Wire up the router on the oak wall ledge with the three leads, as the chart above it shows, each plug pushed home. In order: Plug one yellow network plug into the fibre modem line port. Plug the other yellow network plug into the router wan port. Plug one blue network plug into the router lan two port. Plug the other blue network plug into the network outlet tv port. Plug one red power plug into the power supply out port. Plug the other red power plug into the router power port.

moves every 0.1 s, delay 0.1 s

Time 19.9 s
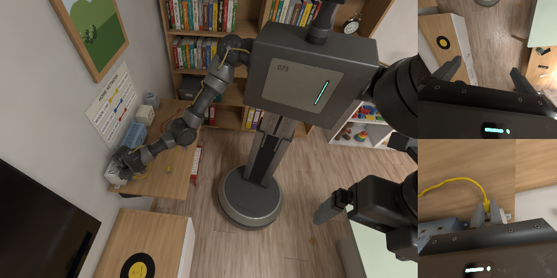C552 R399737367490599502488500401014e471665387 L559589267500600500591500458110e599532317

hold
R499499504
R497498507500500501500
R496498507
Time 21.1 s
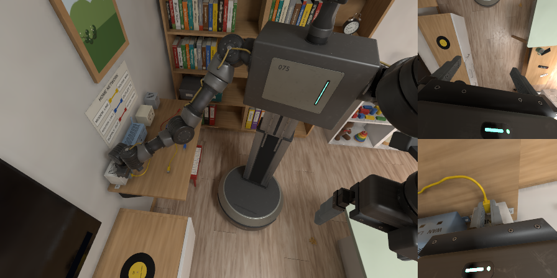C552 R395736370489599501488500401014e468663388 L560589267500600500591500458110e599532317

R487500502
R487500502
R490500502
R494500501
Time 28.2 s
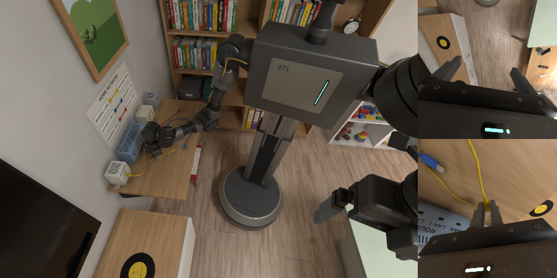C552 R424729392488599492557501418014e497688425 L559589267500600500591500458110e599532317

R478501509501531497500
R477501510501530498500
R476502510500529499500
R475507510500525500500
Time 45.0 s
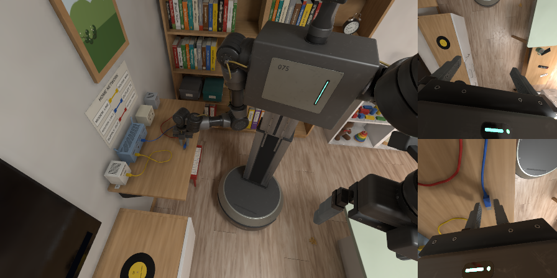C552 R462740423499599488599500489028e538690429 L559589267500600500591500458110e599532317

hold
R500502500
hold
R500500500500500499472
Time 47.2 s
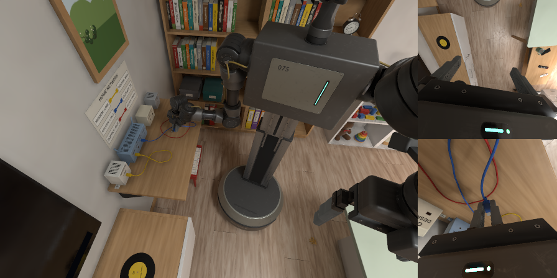C552 R446729445478597495572513431014e527691435 L559589267500600500591500458110e599532317

R472500543496532497500
R471500543496532496500
R471501541496531496500
R471503540497529495500
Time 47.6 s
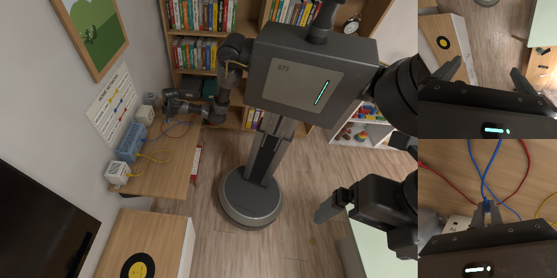C552 R433729463482598499532505406014e509689442 L559589267500600500591500458110e599532317

R470505536497526495500
R472509527498519497500
R475511517500512499500
R481511510501506500500e468488488
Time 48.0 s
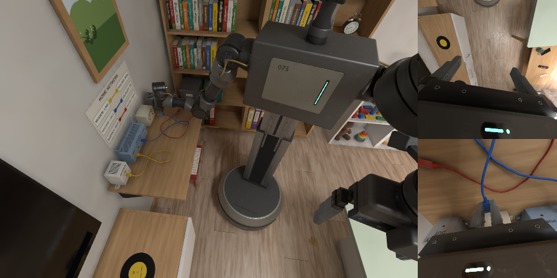C552 R420732478488599500495499400014e488683444 L559589267500600500591500458110e599532317

R485508506501504500500
R492504503
hold
hold
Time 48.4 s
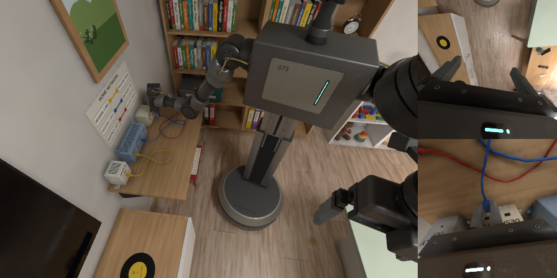C552 R413735481489599501488500401014e477679440 L559589267500600500591500458110e599532317

hold
hold
R499501503
R497502507
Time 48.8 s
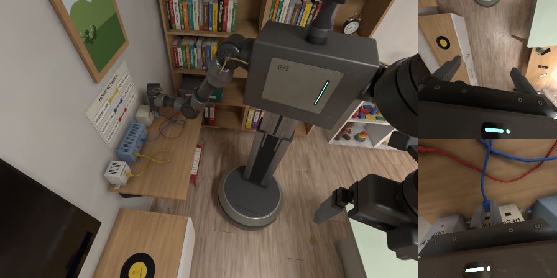C552 R413735481489599502488500401014e477679440 L559589267500600500591500458110e599532317

R496501507
R497500505
R496500503
R495499501
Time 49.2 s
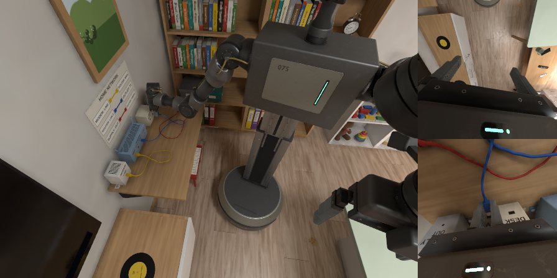C552 R411736484489599501488500401014e475678441 L559589267500600500591500458110e599532317

R495499501
R494500501
R492500501
R489500501
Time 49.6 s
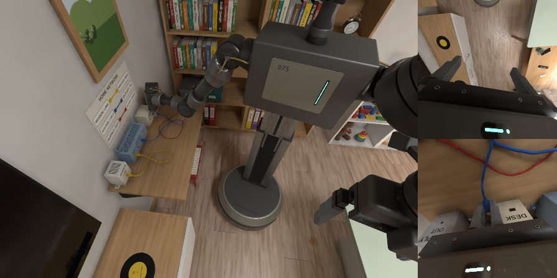C552 R409736484489599502488500401014e472676441 L559589267500600500591500458110e599532317

R488500502
R487500502
R489500502
R491500502
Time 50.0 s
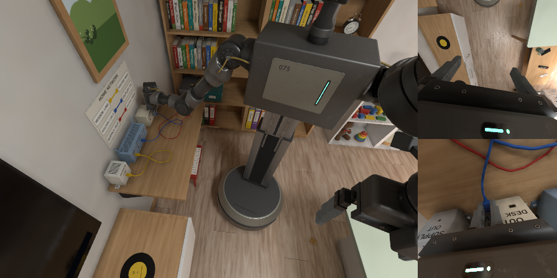C552 R407736484490599501488500401014e469674441 L560589267500600500591500458110e599532317

R494500501
R499500500
R501500500
R502500499
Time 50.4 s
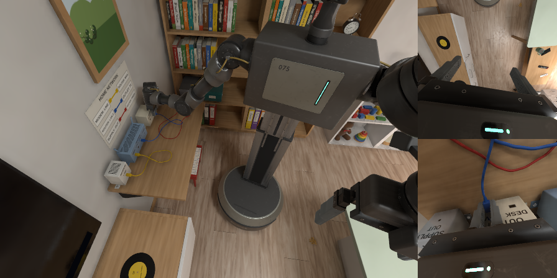C552 R407736484490599502488500401014e470675441 L559589267500600500591500458110e599532317

R502500499
hold
hold
hold
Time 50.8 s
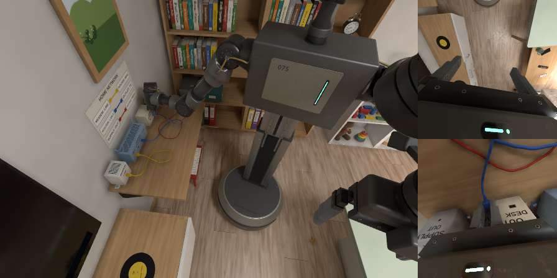C552 R407736484488599502488501401014e471675440 L559589267500600500591500458110e599532317

R502500499499500499514
hold
hold
hold
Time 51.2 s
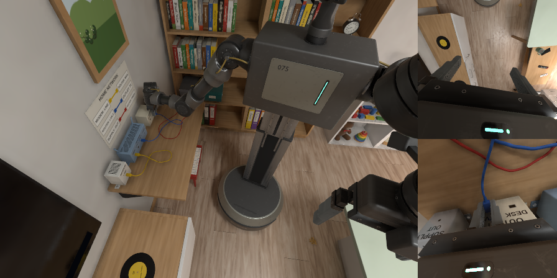C552 R407736484489599501488500401022e471675441 L559589267500600500591500458110e599532317

hold
hold
hold
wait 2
R502492500
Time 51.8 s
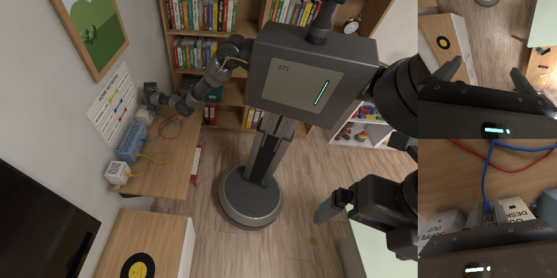C552 R408736484489599501488500401028e471675441 L559589267500600500591500458110e599532317

R505484500501502500500
R512480502501510500500
R517481505500519501500
R520490508499526501500
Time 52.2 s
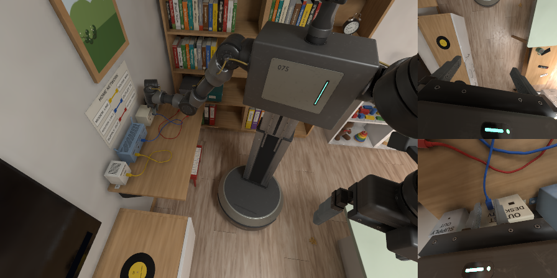C552 R411729485489599504478501402028e475677445 L559589267500600500591500458110e599532317

R522499509499530500500e520506514
R522504510499532499500e522507510
R522504510500533500500e522507510
R521504510500532500500e519505510
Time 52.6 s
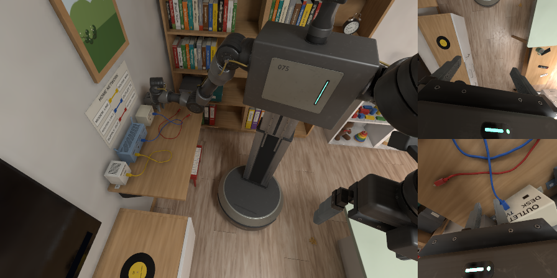C552 R420729489491599507438500422028e483679452 L559589267500600500591500458110e599532317

R522504509500532500500e518504509
R522504510500532500500e517503509
R522504510500533500500e517503509
R521504510500532501500e517503508
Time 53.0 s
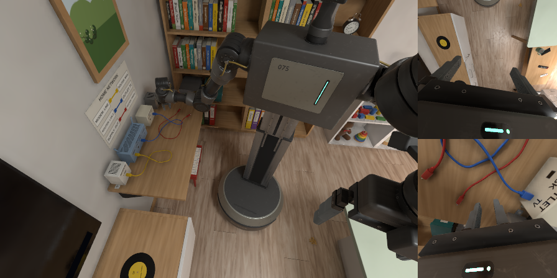C552 R429731493495599511409500459028e491681456 L559589267500600500591500458110e599532317

R522504510500532501500e517503506
R521504509501532502500e516503505
R522504510501532502500e516502505
R521504509500531501500e514501505
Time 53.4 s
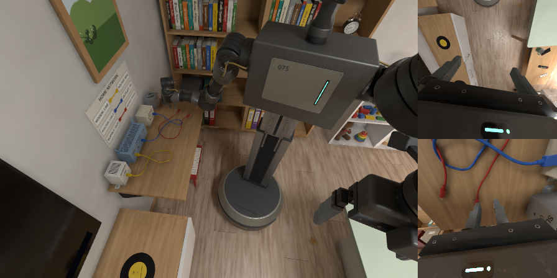C552 R438732498499599513400498506028e498682459 L559589267500600500591500458110e599532317

R519503509499528500500e511500507
R514502506499521499500e506498507
R509502504499513499500e503498505
R504501502499506499500e501499502
